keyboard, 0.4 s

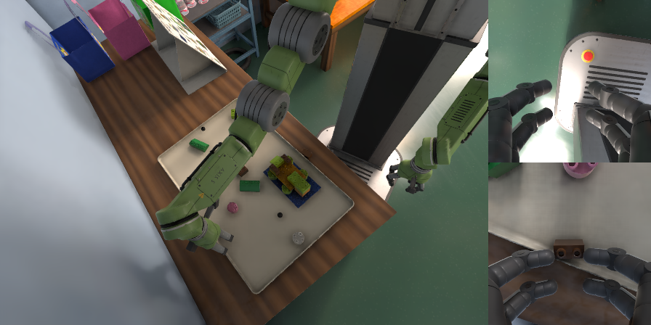R -216 735 117, 0 100 0, 91 0 -42, 28, tips 18 -22 131, 18 21 130, -18 21 131, -18 -21 131. L 431 957 336, 0 100 0, -89 0 45, 40, tips 18 28 146, 18 -28 146, -18 -28 146, -18 28 146. Base. Camera 1516, -15 89 43, 99 17 0

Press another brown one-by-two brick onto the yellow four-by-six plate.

R> d1 f3 x4 thumb 1 1 0 index 0 1 0 middle 0 -5 0 ring 0 5 0
